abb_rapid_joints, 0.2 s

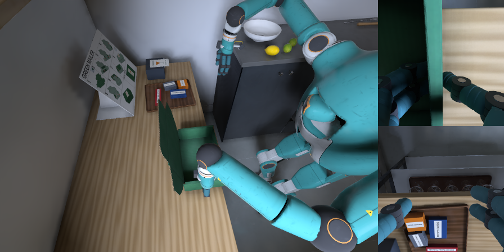R joints 65 109 -40 120 102 -78 -56, 412 -395 971, 14 1 -99, -3 100 0, 66, tips 0 -42 145, 12 41 147, -12 41 147. L joints 89 42 -60 74 76 -93 -45, 585 138 835, 0 2 -100, 7 100 2, 4, tips 0 7 142, 12 -15 145, -12 -13 146. Torso joints 430. Base. Camera 671 352 1508, -8 -60 -80, -99 14 0
T_ROB_R: MoveAbsJ [64.6,108.8,-40.2,120.2,102.5,-77.6,-56.3], vmax, fine, tool0;
T_ROB_R: g_MoveTo 66.4;
T_ROB_R: Set_thumb [0.0,-42.3,145.4];
T_ROB_R: Set_index [11.5,41.3,146.8];
T_ROB_R: Set_middle [-11.5,40.9,146.8];
T_ROB_L: MoveAbsJ [89.0,41.5,-60.0,73.8,76.0,-92.8,-45.1], vmax, fine, tool0;
T_ROB_L: g_MoveTo 3.8;
T_ROB_L: Set_thumb [0.0,7.0,142.4];
T_ROB_L: Set_index [11.5,-14.8,145.4];
T_ROB_L: Set_middle [-11.5,-13.1,146.4];
Set_torso [429.7];
Set_base [0.0,0.0,0.0];

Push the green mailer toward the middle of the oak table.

T_ROB_R: MoveAbsJ [64.6,108.6,-40.2,120.1,102.4,-77.7,-56.3], vmax, fine, tool0;
T_ROB_R: g_MoveTo 66.1;
T_ROB_R: Set_thumb [0.0,-42.5,145.4];
T_ROB_R: Set_index [11.5,41.0,146.8];
T_ROB_R: Set_middle [-11.5,41.3,146.8];
T_ROB_L: MoveAbsJ [89.0,41.4,-60.1,73.6,76.0,-92.8,-45.2], vmax, fine, tool0;
T_ROB_L: g_MoveTo 0.6;
T_ROB_L: Set_thumb [0.0,-8.9,133.5];
T_ROB_L: Set_index [11.5,-3.3,141.0];
T_ROB_L: Set_middle [-11.5,4.9,138.5];
Set_base [0.5,0.0,0.0];
